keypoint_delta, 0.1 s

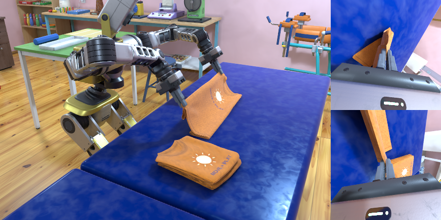R 62 491 1083, 51 82 -28, 72 -58 -39, 4. L 270 491 1467, 50 82 -28, 72 -57 -39, 4. Base. Camera 615, -1 43 90, 100 1 0

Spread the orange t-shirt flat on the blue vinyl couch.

R490515505495504503502499499 L489516505503497499497503503 B500500500
